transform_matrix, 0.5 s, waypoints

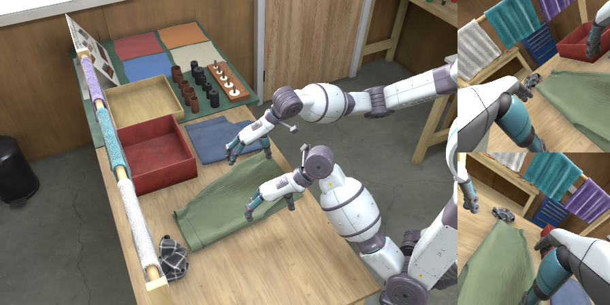R 728 92 158, 8 6 -100, 78 62 10, 119, tips 21 -13 152, 30 130 153, 6 130 155. L 573 277 152, 7 5 -100, -77 -63 -9, 119, tips 21 14 152, 30 -130 153, 6 -130 154. Base. Camera 304 1040 1221, 34 -62 -71, -90 -44 -4
right matrix: -0.622 0.779 0.076 0.728 0.783 0.619 0.058 0.092 -0.002 0.096 -0.995 0.158; gripper: 0.119; thumb: 0.021 -0.013 0.152; index: 0.030 0.130 0.153; middle: 0.006 0.130 0.155
left matrix: 0.630 -0.773 0.072 0.573 -0.777 -0.628 0.049 0.277 0.007 -0.087 -0.996 0.152; gripper: 0.119; thumb: 0.021 0.014 0.152; index: 0.030 -0.130 0.153; middle: 0.006 -0.130 0.154
base: 0.000 0.000 0.000

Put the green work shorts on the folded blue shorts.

right matrix: -0.610 0.788 0.079 0.729 0.792 0.608 0.058 0.091 -0.002 0.098 -0.995 0.157; index: 0.030 0.131 0.153
left matrix: 0.630 -0.773 0.071 0.574 -0.777 -0.628 0.050 0.278 0.006 -0.087 -0.996 0.152; thumb: 0.021 0.013 0.152; index: 0.030 -0.131 0.153; middle: 0.007 -0.130 0.154
base: 0.048 -0.080 0.103
